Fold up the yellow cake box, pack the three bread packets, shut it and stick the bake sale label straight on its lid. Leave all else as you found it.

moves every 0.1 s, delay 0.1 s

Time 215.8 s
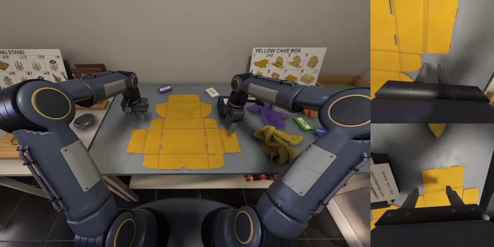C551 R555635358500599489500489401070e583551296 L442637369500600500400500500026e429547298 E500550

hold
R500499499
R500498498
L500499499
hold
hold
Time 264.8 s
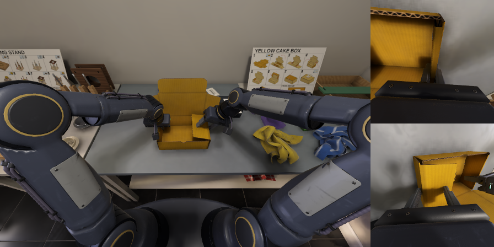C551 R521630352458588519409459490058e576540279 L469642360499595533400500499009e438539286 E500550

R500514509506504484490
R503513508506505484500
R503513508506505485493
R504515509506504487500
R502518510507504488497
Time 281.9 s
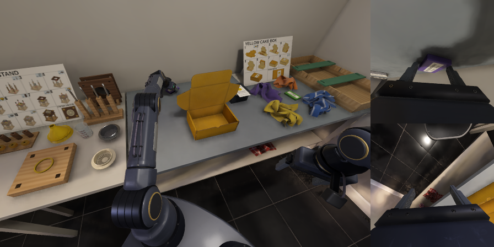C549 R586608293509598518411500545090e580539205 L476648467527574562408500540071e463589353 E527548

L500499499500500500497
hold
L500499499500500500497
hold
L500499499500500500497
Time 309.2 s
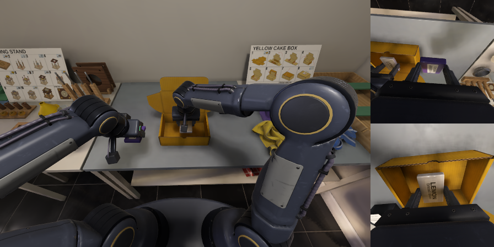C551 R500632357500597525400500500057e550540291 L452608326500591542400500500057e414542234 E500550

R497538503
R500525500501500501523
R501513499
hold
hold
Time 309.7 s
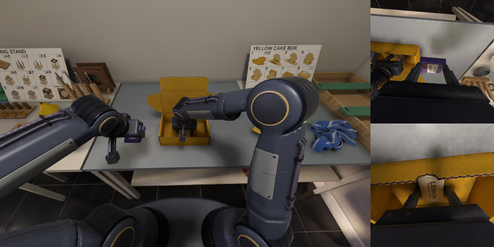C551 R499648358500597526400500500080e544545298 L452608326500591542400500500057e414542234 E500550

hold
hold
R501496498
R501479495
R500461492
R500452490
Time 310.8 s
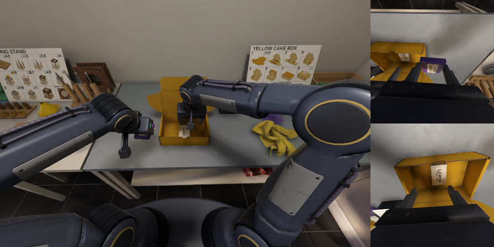C551 R508622354499597526400499499080e556538285 L462611332503590543400500507057e417539242 E500550

R559498500 L547512530503510499500
R558498500500500499500 L546512530503510499500
R558498500 L546512529503511499500
R557497501501500500500 L544513528503510499500
R557497502501500500500 L539519525503508499500
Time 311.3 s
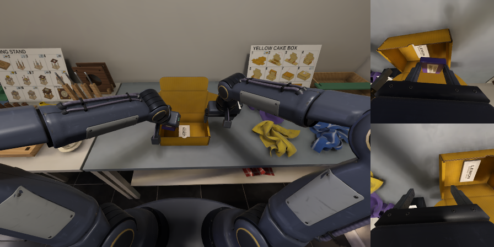C551 R538621354500597526400500499095e570536274 L486618348512588546403500525057e427536268 E500550

R559496503501500499500 L533528522503507500500
R557496505502500499500 L521538517
R556496505 L512544512
R557497505501500500500 L505538505
R554498505501500500500 L501527501
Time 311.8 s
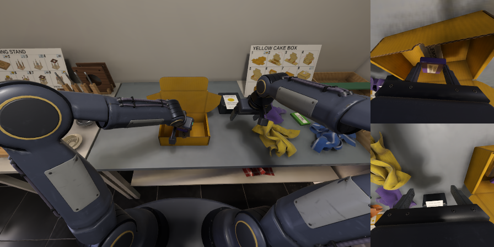C551 R569619356500596528400500499095e577537267 L499636358516587547405499533057e440539287 E500550

R533499503 L499512499
R512499501501500499500
hold
hold
hold
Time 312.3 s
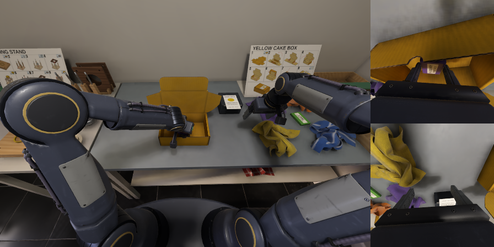C551 R581619358500596529400500499095e578537267 L499641358516586548405500533057e444540290 E500550

hold
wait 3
R522501503501500500500 L499500499500500500523
R545503508 L499498498
R557505510502500500500 L500486495
R556506510 L500473492
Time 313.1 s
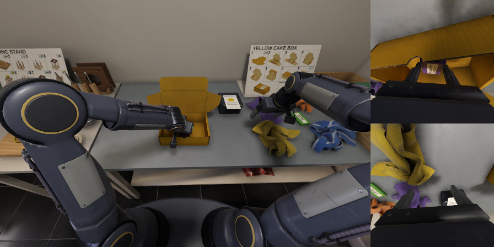C551 R592620360500595530400500499095e579538269 L499641358516587547405500533057e444540290 E500550

R557506510502500500500 L500465490
R555507511502500500500 L497466490
R556507512502500500500 L483469493
R556507511502500499500 L468473495499499499497
R555507511502500499500 L467479495495495496500
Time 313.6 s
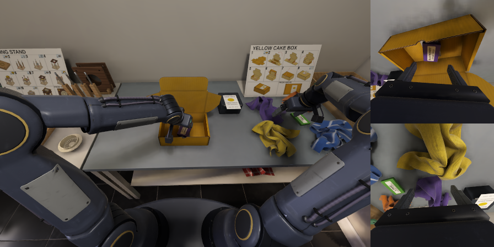C551 R622624367499594533400499498095e585544281 L494624354516586548405500533080e435537280 E500550

R554506511503500499500 L476483494491490493500
R555507512 L481485494489487491500
R556507512502500500500 L482485494488487490497
R554507511502500500500 L482486494489487491497
R550506510 L482486495489488492500
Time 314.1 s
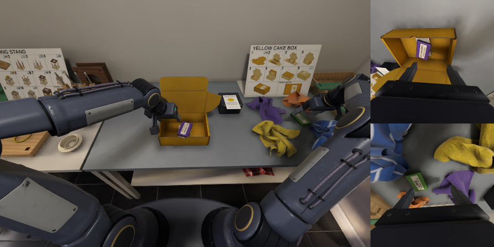C551 R651628373498593536400499498095e598559294 L482615351521591536402517513074e426536271 E500550

R534503507502500499500 L482486494489488491497
R514500503 L482486494489487491500
L480485494489486491497
L480485494488486490500
L482485495488487490497
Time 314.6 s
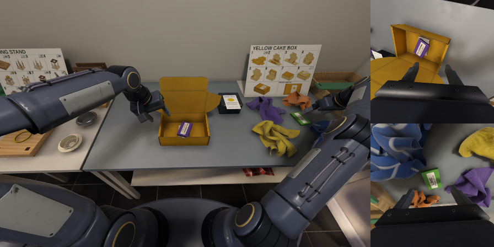C551 R663630375499593537400500498095e607574300 L473608348529593524407533485068e423537266 E500550

L484485496489487491500
L486484499489487491497
L488484501489487491500
L490484503488487491500
L491485504489487491500
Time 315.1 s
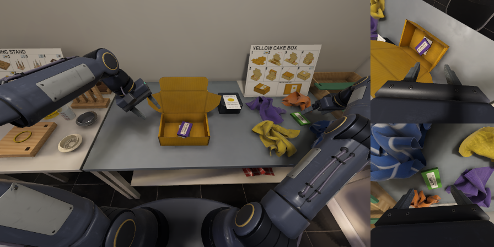C551 R663630375499593537400500498095e606573300 L466600348540591513420542456062e422537265 E500550

L492484505489487490500
L492484505489487490500
L492484505489487490500
L492486506489487491500
L494489508489487491500
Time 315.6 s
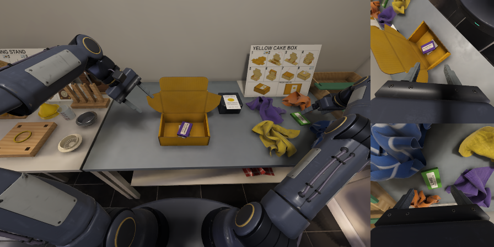C551 R663630375499593537400500498095e606573300 L462592351553584506441542431062e422538269 E500550

L496493512488486490500
L499497515488487490500
L500499516489487491500
L500500517489487491500
L500501517489487491500
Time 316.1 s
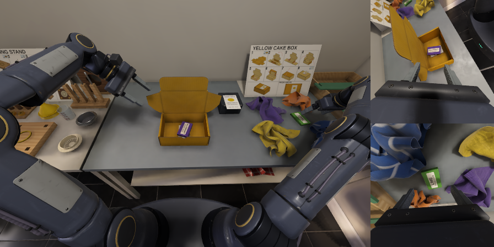C551 R663630375499593537400500498095e606573300 L461589358566575503467532411062e422540277 E500550

L501501517489487490500
L501500517490486490500
L500500518490486491500
L500500518489487491500
L499500512492491493500
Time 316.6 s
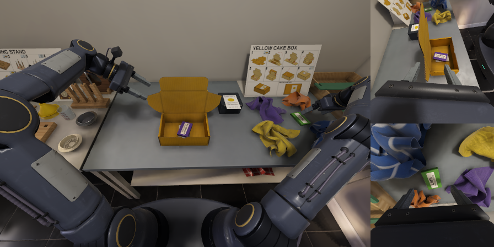C551 R663630375499593537400500498095e606573300 L462590368576564507495517402062e421543285 E500550

hold
L500499499
hold
hold
hold
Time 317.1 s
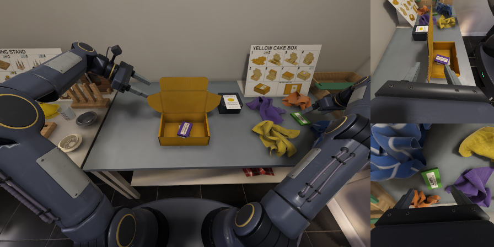C551 R663630375499593537400500498095e606573299 L462590370579561508501512401062e421544288 E500550

hold
L498500498
hold
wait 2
R498510502
R497522506
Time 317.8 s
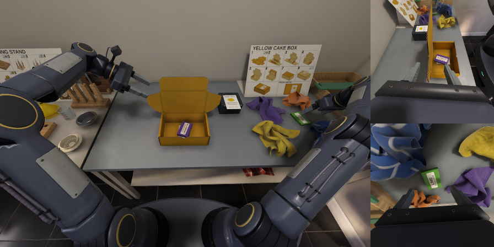C551 R663630375499593537400500498095e606573300 L462590370579561508501512401062e421544288 E500550

R496529509 L500499499
R497528509
R498528510
R499527510
R499516506
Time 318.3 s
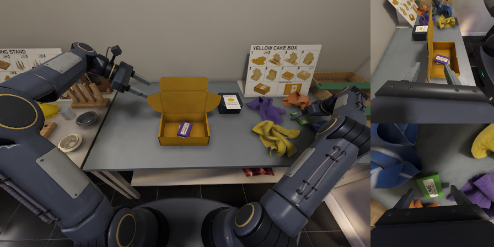C551 R662647381499593537400500498095e608581304 L462590370579561508501512401062e421544288 E500550

R499505501
R499498499
R499498499500500500497
hold
hold
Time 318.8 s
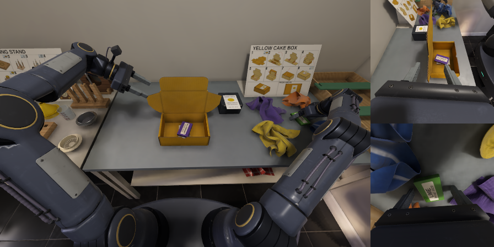C551 R662648382499593537400500498095e608582305 L462590370579561508501512401062e421544288 E500550

hold
R499499499500500500497
hold
R499499499501500500497
hold
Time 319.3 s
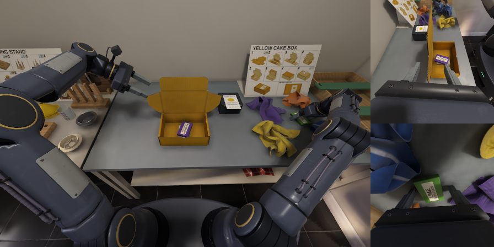C551 R662648382499593537400500498086e608582305 L462590370579561508501512401062e421544288 E500550

R500498499500500500497
hold
R499499499500500500497
hold
R499498499500500500497
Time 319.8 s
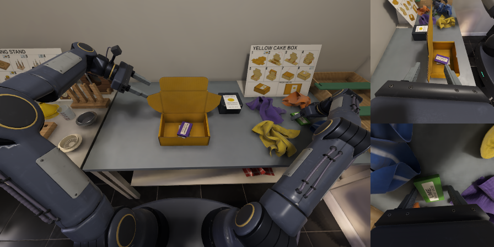C551 R662648382499593538400500498080e608582304 L462590370579561508501512401062e421544288 E500550

R499499499
R499499499500500500497
hold
R500499499500500500497
hold
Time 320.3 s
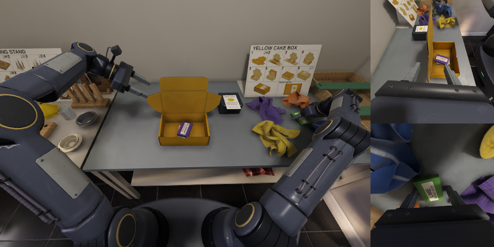C551 R662648382499593537400500498071e608582304 L462590370579561508501512401062e421544288 E500550

R499499499500500500497
hold
R499498500500500499497
hold
R499499499501500500497
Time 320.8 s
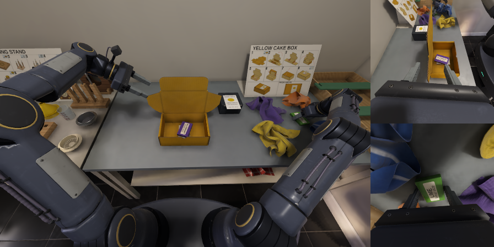C551 R662648382499593537400500498065e608582305 L462590370579561508501512401062e421544288 E500550

hold
R499499499500500500497
R499499499
R499499499500500500497
hold
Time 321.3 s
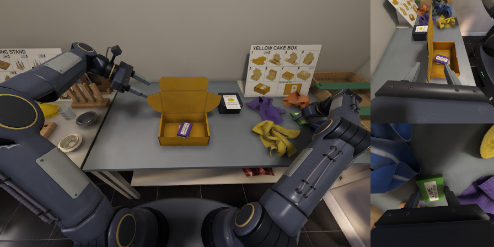C551 R662648382499593537400500498059e608582304 L462590370579561508501512401062e421544288 E500550

R500496498500500500497
R500484496
R500470494
R499463492
R499465492
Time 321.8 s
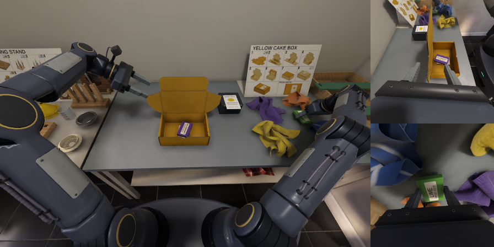C551 R662640380499593538400500498059e607579303 L462590370579561508501512401062e421544288 E500550

R499478495
hold
hold
hold
R480495494
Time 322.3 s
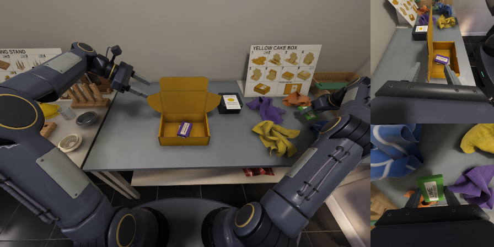C551 R662633379499593537400500498058e607576302 L462590370579561508501512401062e421544288 E500550

R461491489500499500500
R447487485500498500500
R446489484500498500500
R445489485500498500500
R444489485500498500500
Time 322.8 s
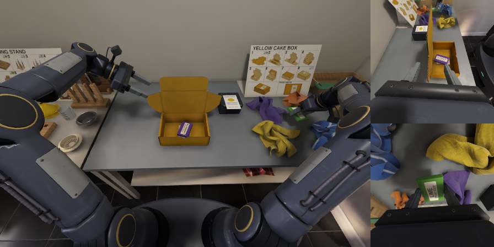C551 R641629373498593538400500495058e597557292 L462590370579561508501512401062e421544288 E500550

R445489484
R445489484499498501500
R445489485499498501500
R445489485500498500500
R444489485500498500500
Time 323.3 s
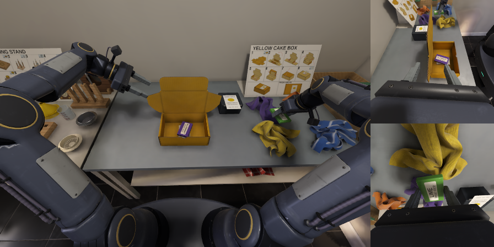C551 R612624366497593537400500492058e585543278 L462590370579561508501512401062e421544288 E500550

R444489484500498500500
R445490486500498501500
R445491486499498501500
R444494488499498500500
R443497490500498500500
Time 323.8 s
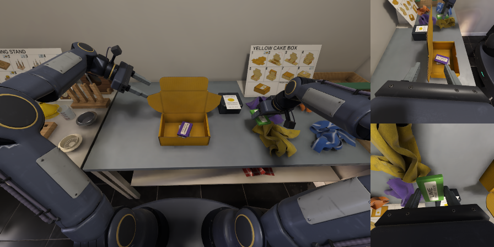C551 R583619358496593537401500489058e580537264 L462590370579561508501512401062e421544288 E500550

R444499492500498501500
R444500493500498501500
R442501494500498500500
R444502495500498500500
R442502495
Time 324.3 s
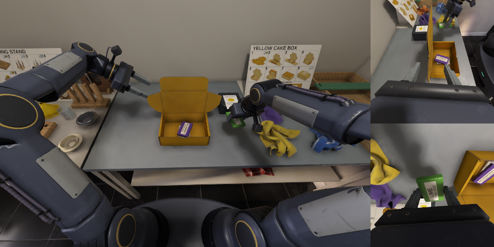C551 R553619355495593537401501486058e578536262 L462590370579561508501512401062e421544288 E500550

R443501497500499501500
R443501498
R442501500500499500500
R442500501500499500500
R442501501
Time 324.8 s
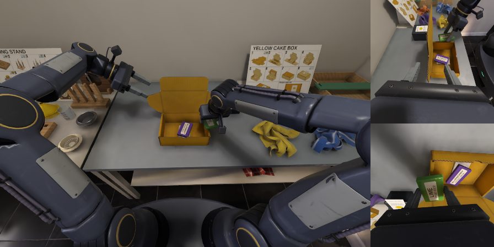C551 R523620354495593537401501484058e571536273 L462590370579561508501512401062e421544288 E500550

R448506502
R455513503
R468526505
R479541508e471509524
R491541507e477508520
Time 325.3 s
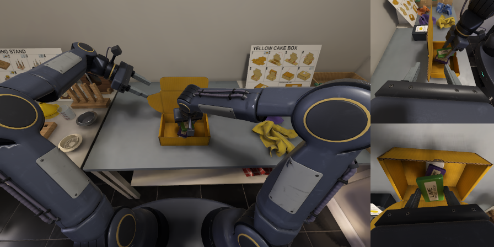C551 R500629357494593537401500484058e556538286 L462590370579561508501512401062e421544288 E500550

R498530502
R502516499
R502506499
R501500500
hold
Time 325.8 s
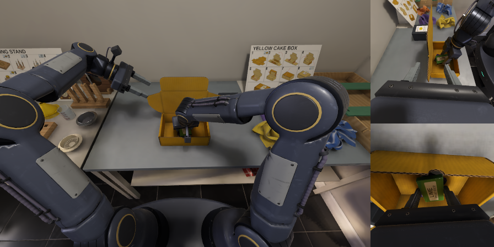C551 R499640358494593537401500484058e549541292 L462590370579561508501512401062e421544288 E500550

hold
hold
R501499499
R502499499 L502499499
hold
hold
hold
R501500499500500500522
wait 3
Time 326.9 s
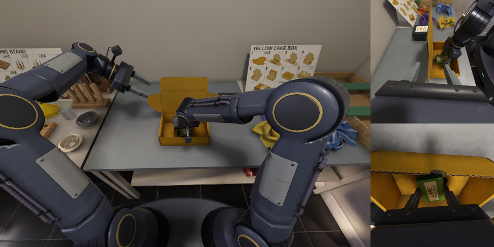C551 R499640358494593537401500484058e549541292 L462590370579561508501512401062e421544288 E500550

hold
hold
R501495498
R501484495
R500473491
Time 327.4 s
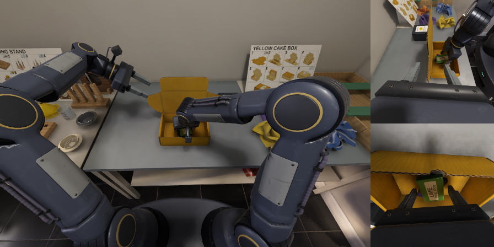C551 R499640358494593537401500484080e550541292 L462590370579561508501512401062e421544288 E500550

R500468490
R505468490
R521470493
R536474494501498501497
R543482495504492504500
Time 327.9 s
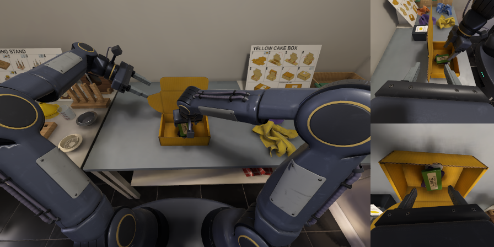C551 R503625354494593537401500484080e558537283 L462590370579561508501512401062e421544288 E500550

R544486494507487507500
R544488493509485508497
R544488494509484508500 L505503499
R539489495508484507497 L518513501
R536490497508485507500 L530523503
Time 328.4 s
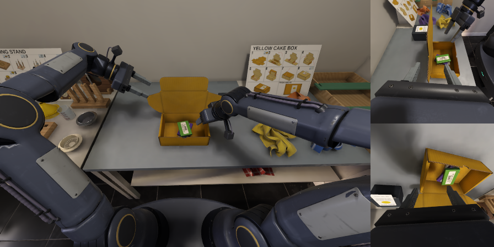C551 R525617351475586544408492463074e576536263 L463590370579561508501512401062e421544288 E500550

R534490501509484507497 L538529503
R531490505509484508500 L537527502500500500497
R527489508509484508497 L523517501
R525489509509484508500
R523490511509483508497 L500499499501500500497
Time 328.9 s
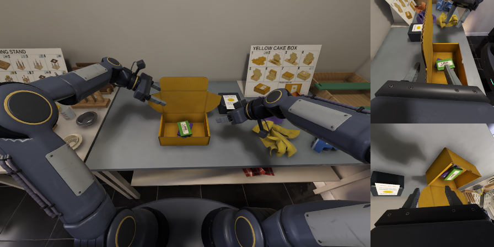C551 R542612353451574546423488437065e579537254 L479603372579561507500512401059e424545293 E500550

R521491513510483508500
R514492518510484508500 L500499499500500500497
R506494523509484508500
R501495527509484508500 L500499499500500500497
R499496529509484508500
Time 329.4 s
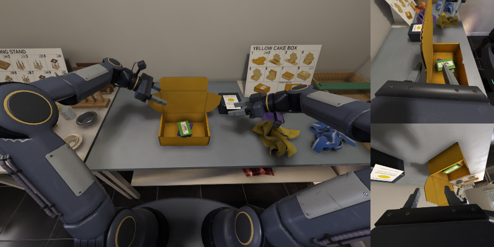C551 R551608361428558539447490416062e581539269 L479603372579561508500512401053e424545293 E500550

R498496528509484508500 L500499499500500500497
R498496528509484508500
R498496528509485508500 L499500499500500500497
R497495528509485509500
R493496526509485509500 L500499499500500500497
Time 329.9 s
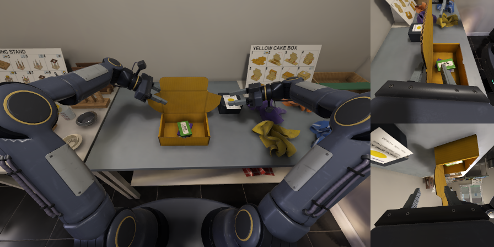C551 R550606377412541523475499403062e586551293 L479603372579561508501512401044e424545292 E500550

R487497521509485508500 L500499499
R470497512508487507500 L500499498500500500497
R458498502506490506500
R468498497503494503500 L499499498500500500497
hold
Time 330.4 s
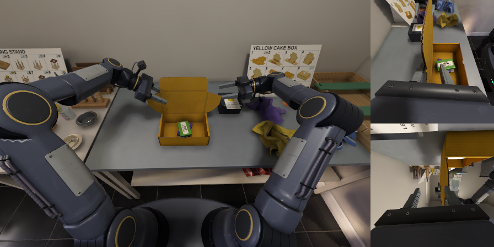C551 R539605385404526504499511401062e586564309 L479603372579561508501512401038e424545292 E500550

L500499500500500500497
hold
L500499499500500500497
hold
L500499499500500500497
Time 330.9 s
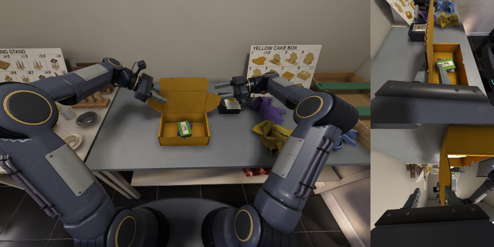C551 R536605385403526502501512401062e586564310 L479603372579561508501512401029e424545292 E500550

hold
L500500499501500500497
hold
L499499499500500500497
hold
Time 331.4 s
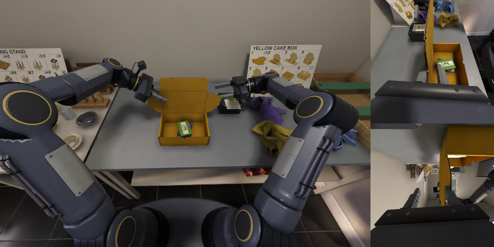C551 R536605385403526503501512401062e586564310 L479603372579561508501513401023e424545292 E500550

L500499499500500500497
hold
L500499498500500500497
hold
L500500499500500500497
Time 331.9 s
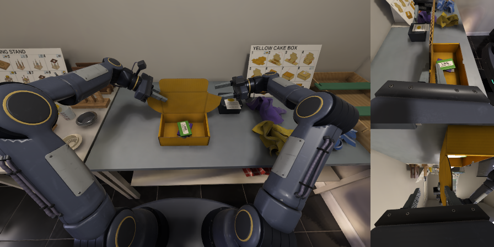C551 R536605385403526503501512401062e586564310 L479603372579561508501512401014e424545292 E500550

hold
L500499499500500500497
hold
L499499499500500500494
R499500492
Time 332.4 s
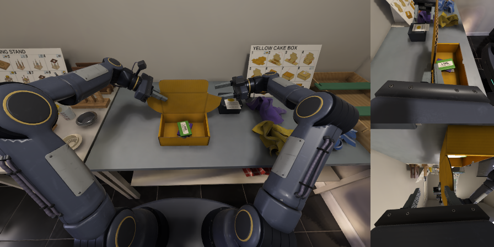C551 R536605385403526503501512401062e586564310 L479603372579561508501512401006e425545292 E500550

R498502481501500500500
R495502474
R489502473
R482502477e495486487
R476501482e492488491
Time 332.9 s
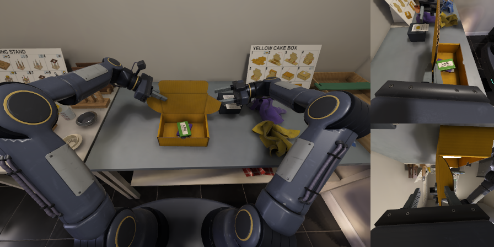C551 R534606377403526503500513401062e587558303 L479603372579561507499512401002e424545292 E500550

R475500489
R477499495
R480499499
R481499500
R481499500
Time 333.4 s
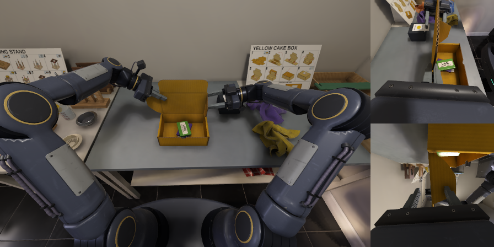C551 R524606372403526503501513401063e584554301 L478603372579561508500512401002e424545292 E500550

R481499499
R486499499
R493499500
hold
R500499500500501501460
